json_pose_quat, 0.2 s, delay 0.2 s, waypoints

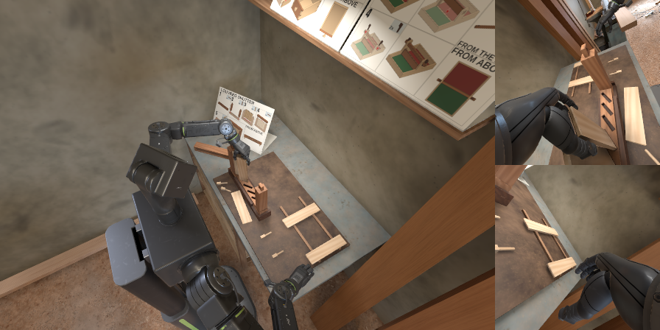R 400 -228 140, 34 -2 -94, 87 39 31, 62, tips 12 2 104, 18 76 106, 3 76 105, -11 77 102, -23 75 92. L 429 350 254, -10 -1 -99, -57 82 5, 42, tips 13 -1 104, 13 -76 105, 5 -36 57, -8 -35 49, -19 -34 45. Base. Camera 112 -436 1278, 25 57 -78, 88 -46 -5
{"right": {"position": [0.400, -0.228, 0.140], "rotation": [0.148, 0.545, 0.820, 0.088], "gripper": 0.062, "thumb": [0.012, 0.002, 0.104], "index": [0.018, 0.076, 0.106], "middle": [0.003, 0.076, 0.105], "ring": [-0.011, 0.077, 0.102], "little": [-0.023, 0.075, 0.092]}, "left": {"position": [0.429, 0.350, 0.254], "rotation": [0.049, 0.302, -0.952, -0.013], "gripper": 0.042, "thumb": [0.013, -0.001, 0.104], "index": [0.013, -0.076, 0.105], "middle": [0.005, -0.036, 0.057], "ring": [-0.008, -0.035, 0.049], "little": [-0.019, -0.034, 0.045]}, "base": [0.000, 0.000, 0.000]}

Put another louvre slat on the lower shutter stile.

{"right": {"rotation": [0.148, 0.545, 0.820, 0.089], "thumb": [0.012, 0.001, 0.104], "index": [0.018, 0.077, 0.106], "middle": [0.003, 0.077, 0.105], "little": [-0.023, 0.078, 0.090]}, "left": {"position": [0.431, 0.343, 0.279], "rotation": [0.051, 0.304, -0.951, -0.012], "middle": [0.005, -0.037, 0.062], "ring": [-0.008, -0.035, 0.055], "little": [-0.017, -0.032, 0.049]}}
